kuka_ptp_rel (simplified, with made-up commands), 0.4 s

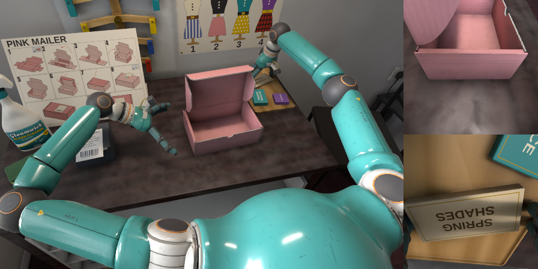R joints 117 45 -69 39 88 -86 -85, 738 -223 21, 21 8 -98, -26 96 2, 126, tips 0 -75 146, 12 72 147, -12 74 146. L joints 73 87 -34 106 138 -66 31, 482 180 69, 0 -81 -59, -100 0 1, 126, tips 0 101 127, 12 -101 129, -12 -101 130. Torso joints 369. Base. Camera -67 216 662, 64 -15 -75, -22 -98 1

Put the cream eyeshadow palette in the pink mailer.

R: PTP_REL {A1 0.00, A2 -0.02, A3 -0.01, A4 -0.10, A5 0.03, A6 0.02, A7 -0.09}
R: GRIP(102.3)
R: SET_thumb({thumb_x 0.0, thumb_y 13.6, thumb_z -0.7})
R: SET_index({index_x 0.0, index_y -10.5, index_z 0.2})
R: SET_middle({middle_x 0.0, middle_y -6.1, middle_z 0.6})
L: PTP_REL {A1 0.08, A2 -0.06, A3 -0.04, A4 -0.01, A5 -0.07, A6 -0.01, A7 0.08}
